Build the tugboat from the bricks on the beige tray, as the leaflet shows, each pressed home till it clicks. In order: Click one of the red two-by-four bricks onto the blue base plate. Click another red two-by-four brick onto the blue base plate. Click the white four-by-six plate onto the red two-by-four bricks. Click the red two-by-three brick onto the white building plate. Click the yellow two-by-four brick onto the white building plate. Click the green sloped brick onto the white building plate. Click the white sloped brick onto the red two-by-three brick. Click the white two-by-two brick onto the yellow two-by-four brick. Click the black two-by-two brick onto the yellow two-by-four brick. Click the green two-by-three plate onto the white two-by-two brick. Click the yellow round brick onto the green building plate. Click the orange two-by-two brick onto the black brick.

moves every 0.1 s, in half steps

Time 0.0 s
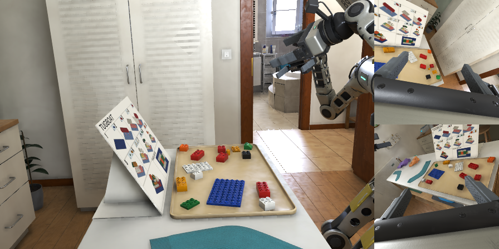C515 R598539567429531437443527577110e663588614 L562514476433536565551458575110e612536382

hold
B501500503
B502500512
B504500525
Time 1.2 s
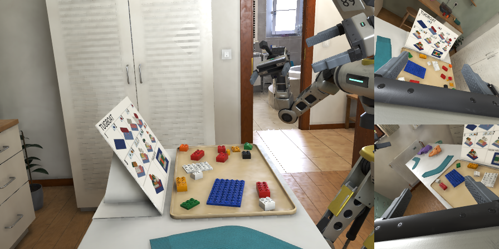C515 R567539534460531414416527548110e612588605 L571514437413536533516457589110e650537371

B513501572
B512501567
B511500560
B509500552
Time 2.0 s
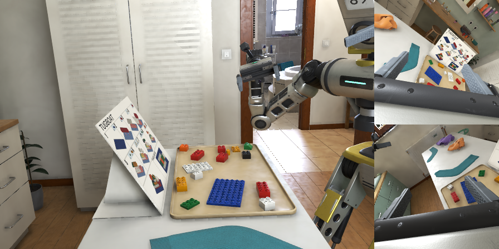C515 R555539506486531406406527523110e575588585 L585514413407536507491457590110e683537374

L498500501
hold
hold
R500500500
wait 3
R499502498500498500500
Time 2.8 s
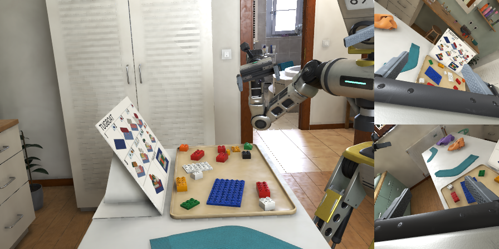C515 R555539507486531406406527523110e575588585 L585514414407536508491458590110e683536374

R492508496503494500500e503492513
R484516492504488502500e506482528
R474524489504484502500e509476538
R461536489503484500500e511470544
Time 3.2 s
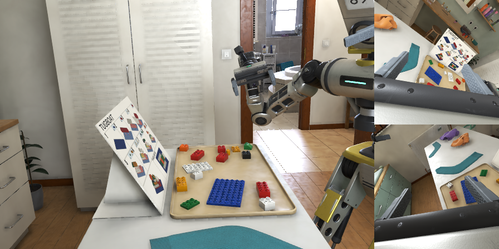C515 R551543505495534406404525514110e576585590 L585514414407536508491458590110e683536374

R448550492502486499500e513462550
R433566498502490499500e516454553
R419584512503498500500e517444555
R406602529507508502500e519438554
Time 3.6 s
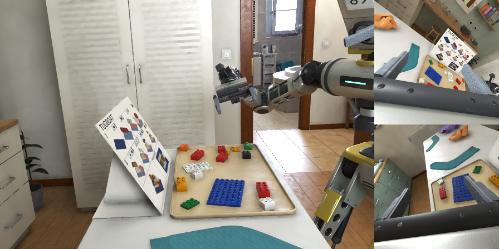C515 R535560506500536407404526510110e580575601 L585514414407536508491458590110e684536374

R398616551512516506500e517434548
R398624574516522511500e517432542
R403624594523526513500e515434536
R416616610527526515500e512436529
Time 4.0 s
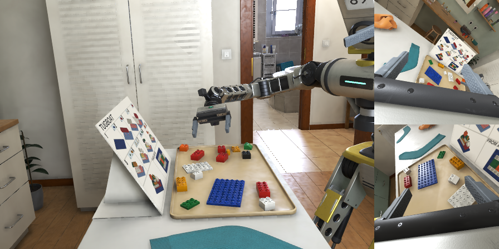C515 R513586524482548414405516528110e583561610 L585514414407536508491458590110e683536374

R429598615528524516500e509442521
R448576606527520515500e507452515
R466554584523514510500e505466509
R481530550515508506500e504482505
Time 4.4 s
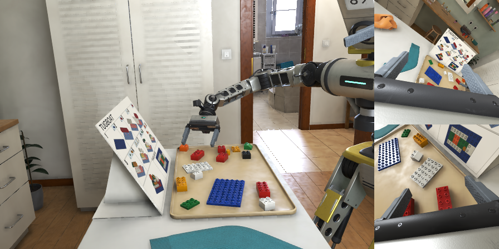C515 R503601545467560427409501542110e585551614 L585514414407536508491458590110e683536374

R493510520e502488503
hold
hold
R499500498
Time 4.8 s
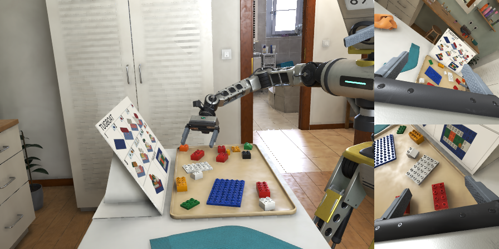C515 R503602546466560428409500542110e585549614 L585514414407536508491458590110e684536374

R499502498500500500460
R502518499500500500460
R503534498499500498461
R500542497
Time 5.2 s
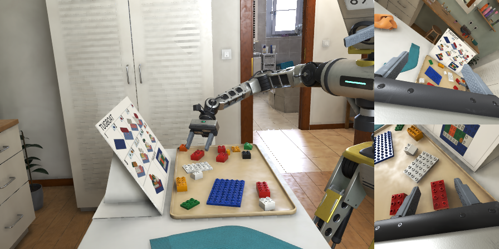C515 R503607546466560427409501542057e585552613 L585514414407536508491458590110e684536374

R499538498
R500526500
R500514500
hold
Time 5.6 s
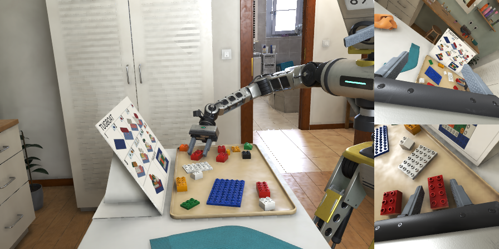C515 R503612546467560427409501542054e585557612 L585514414407536508491458590110e684536374

hold
hold
R500500500500500500460
R500500500500500500460
R500500500500500500460
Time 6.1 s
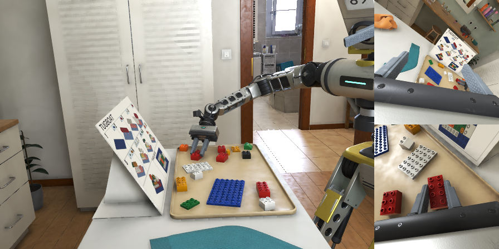C515 R503612546466560427409501542030e585557612 L585514414407536508491458590110e684536374

R500500500500500500490
R500500500500500500490
R500500500500500500490
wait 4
R502490499
R502478493
R506472475500498500500
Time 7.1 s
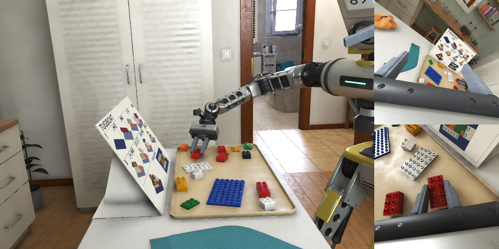C515 R503610545466560427409501542030e585555613 L585514414407536508491458590110e684536374

R509472453500496500500
R515478428500494500500
R522486410500494500500
R523490402500494500500
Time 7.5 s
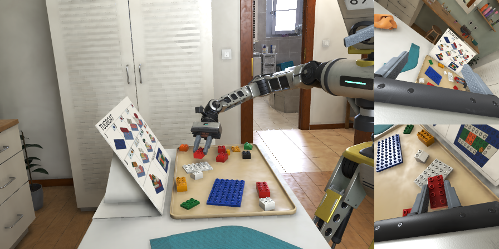C515 R506605530469560426408501539030e582558610 L585514414407536507491458590110e684536374

R523492402500494500500
R521492403498494501500
R521490403498494501500
R523490402500494500500
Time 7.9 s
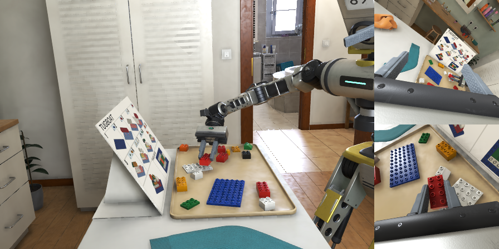C515 R511603508472560425406500534030e575566602 L585514414407536507491458590110e684536374

R523492402500494500500
R523492402500494500500
R523490402500494500500
R521490403500494500500
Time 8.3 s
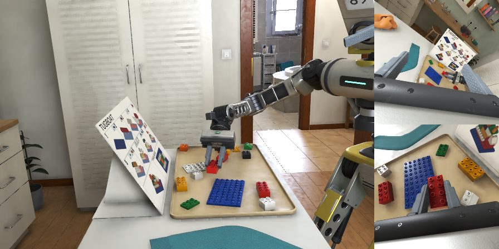C515 R516601486476560424405500530030e567575589 L585514414407536507491458590110e684536374

R522492405500494500500
R522500410500494500500
R518508418500496500500
R514518436500496500500
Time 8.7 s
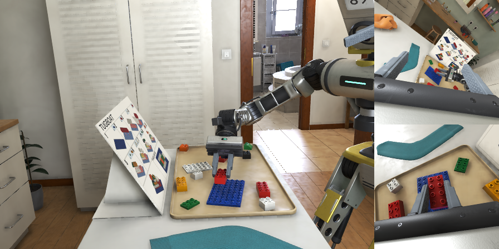C515 R520601466479560423403500526030e561580573 L585514414407536507491458590110e684536374

R510526457
R504526479
R502520493
R503514500
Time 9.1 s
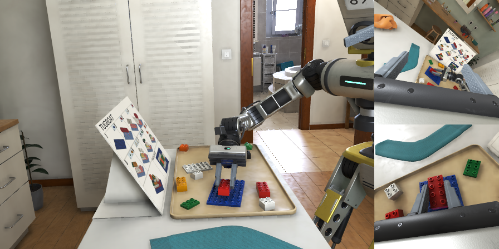C515 R521606460480560423403500525030e561583568 L585514414407536508491458590110e684536374

R501510502
R498506501
hold
hold
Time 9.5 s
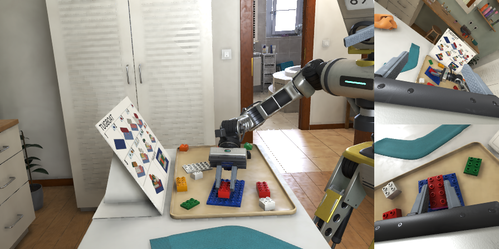C515 R521608460480560423403500525030e562584568 L585514414407536508491458590110e684536374

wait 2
R500502500
R500506500
R500508500
R501506502
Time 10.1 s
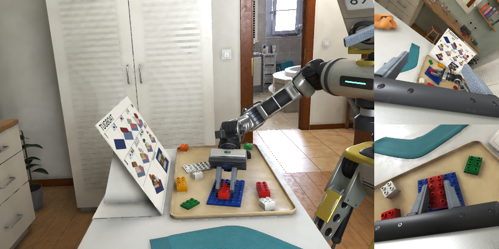C515 R521609460480560423403500525030e562584568 L585514414407536508491458590110e684536374

R501506502
R500508500
R500514500
R500520500503500500500
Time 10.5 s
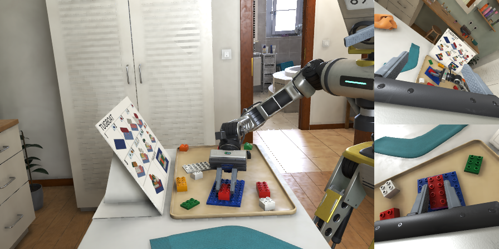C515 R521609460480559422403500525030e562584568 L585514414407536508491458590110e683536374

R500528500
R500534500506500498500
R501540502
R501538502
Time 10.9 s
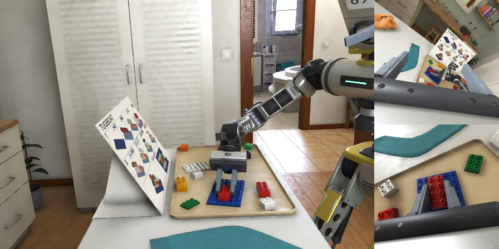C515 R521610460480559422403500525030e563585568 L586514414407536508491458590110e683536374

R501540502508500497500
R501538502
R501528502508500497500
R501516502506500498500
R500508500
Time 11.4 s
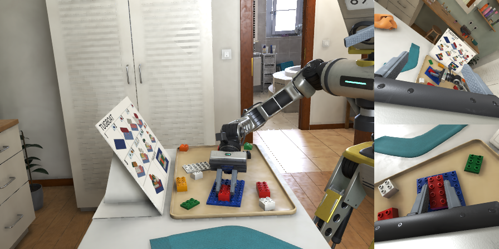C515 R521610460480559422403500525030e563585568 L585514414407536508491458590110e683536374

R500504500503500498500
R500502500
hold
hold
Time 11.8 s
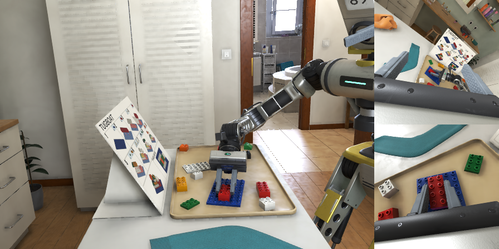C515 R521610460480560422403500525030e562585568 L585514414407536508491458590110e684536374

R500502500502500499517
hold
hold
hold
hold
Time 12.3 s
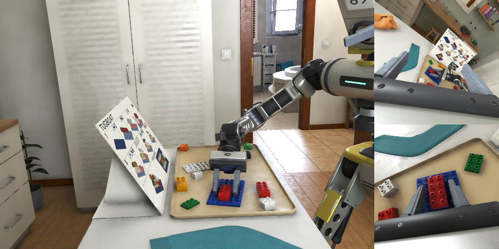C515 R521611460480560423403500525047e562585568 L585514414407536508491458590110e684536374

hold
R506484501500498500507
R512468503
R528458506500496500500
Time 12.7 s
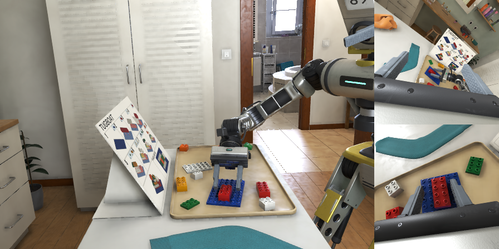C515 R523606461481560422403500524054e562584569 L585514414407536508491458590110e684536374

R547456509500492500500
R569468515502486499500
R585486518502484499500
R586502517502484499500
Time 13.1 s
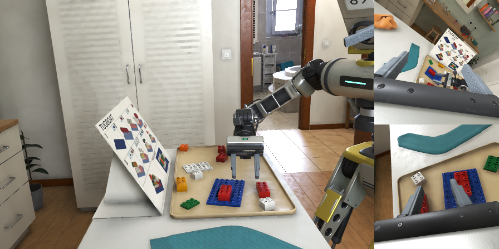C515 R539600464489561421401500514054e563582574 L585514414407536508491458590110e684536374

R578512516502484499500
R557514512500488500500
R535514506500494500500
R517512502
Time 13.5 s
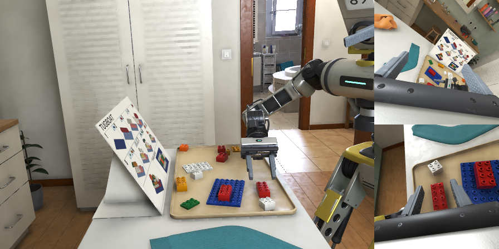C515 R550603466495561421400500507054e566583579 L585514414407536508491457590110e684536374

R504508502
R500504500500498500500
R500502500
hold
hold
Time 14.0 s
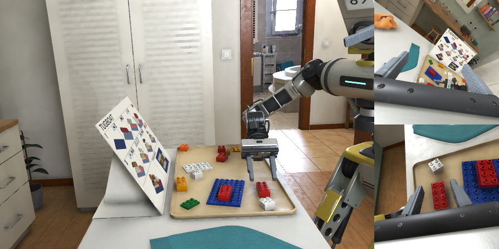C515 R550604466495561421400500506054e567583579 L585514414407536508491458590110e684536374

R500514500
R500530500
R500534500
R500528500
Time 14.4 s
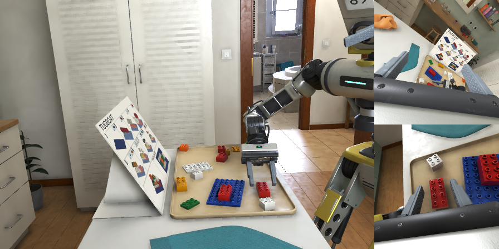C515 R550609466495561421400500506054e568585579 L585514414407536508491458590110e684536374

R500520500
R500510500
hold
R500502500
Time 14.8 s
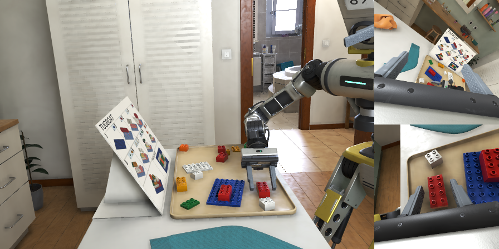C515 R550612466495561421400500506054e569586579 L585514414407536508491458590110e684536374

hold
hold
R500500500500500500460
R500500500500500500460
R500500500500500500460
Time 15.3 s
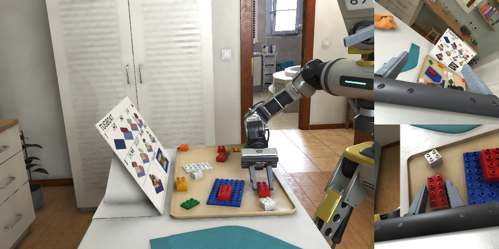C515 R550612466495561421400500506031e569586579 L585514414407536508491458590110e684536374

R500500500500500500469
hold
hold
R498490501
R492478503500502500500
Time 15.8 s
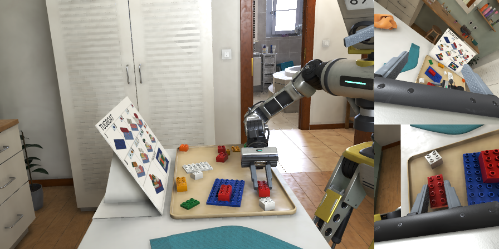C515 R550610466495561421400500506030e569586579 L585514414407536508491458590110e684536374

R475466509500506500500
R452462517500510500500
R430466526500514500500
R414470533500518500500
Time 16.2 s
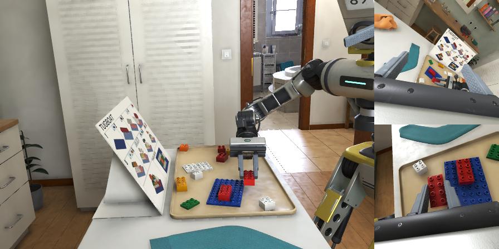C515 R538603471488561422401500515030e566581581 L585514414407536508491458590110e684536374

R419480529500518500500
R433492524500514500500
R457504516500508500500e496490505
R479508509498506501500e499494506
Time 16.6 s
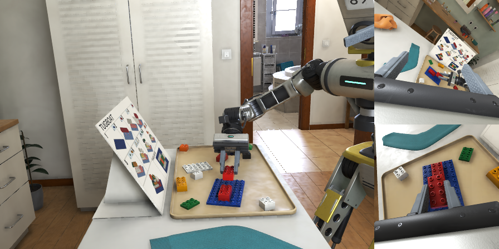C515 R525602476482561423403500524030e565578583 L585514414407536508491457590110e683536374

R492510503
R498510501
hold
hold
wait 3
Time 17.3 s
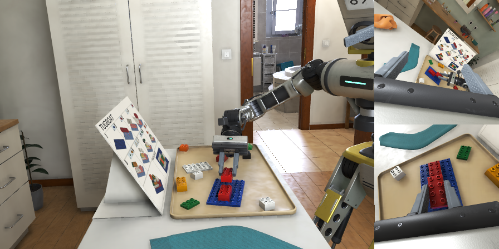C515 R525603476480561423403500525030e565578583 L585514414407536508491458590110e684536374

R501506502502498499500
R502512503
R502514503
R501516502
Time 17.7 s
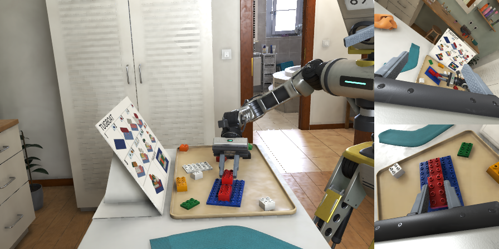C515 R525605476481561423403501524030e566579584 L585514414407536508491458590110e684536374

R500518500501500502500
R499518498
R499514498
R500508500
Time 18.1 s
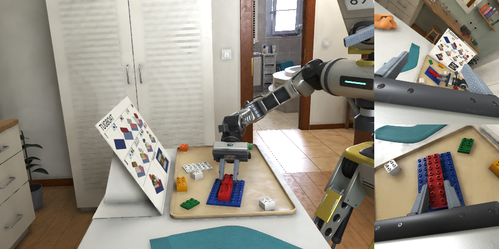C515 R525609476481562424403500524030e566580583 L585514414407536508491458590110e684536374

R500506500
R500508500
R500514500502500499500
R500520500
